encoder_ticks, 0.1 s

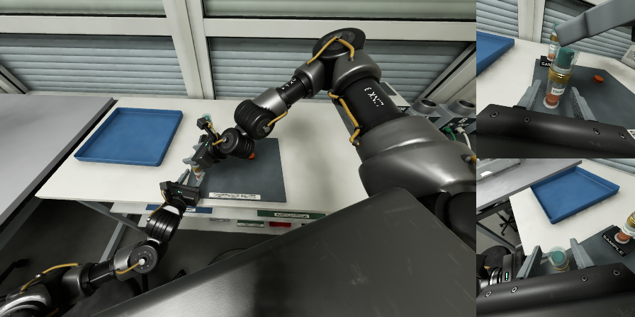R joints 99 23 -117 128 -21 -46 -59, 501 6 958, 54 61 -58, 74 -67 0, 55. L joints 30 29 -88 123 47 -39 -162, 478 18 868, 81 -54 -21, -56 -83 1, 55. Torso joints 702. Head -20 53. Camera 121 -27 1390, 57 -21 -80, -35 -94 0
3174,2314,717,3503,1807,1526,1373,55,2389,2377,1052,3443,2582,1600,206,55,702,1818,2649

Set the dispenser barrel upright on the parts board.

3287,2307,730,3539,1727,1576,1511,55,2368,2443,1051,3528,2606,1603,171,55,703,1820,2649
